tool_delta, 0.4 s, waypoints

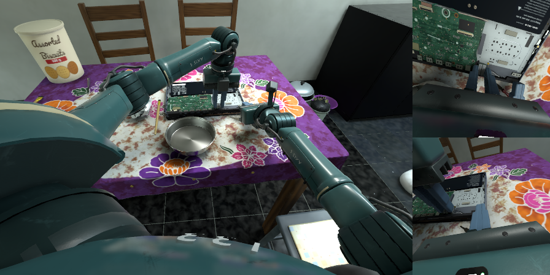R 139 404 553, -23 37 90, 97 -1 25, 0. L 44 401 560, -3 100 1, 99 3 13, 15. Camera 442, 0 71 70, 100 0 0

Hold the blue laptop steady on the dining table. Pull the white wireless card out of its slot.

R496501501500497500501 L501499478500500500495
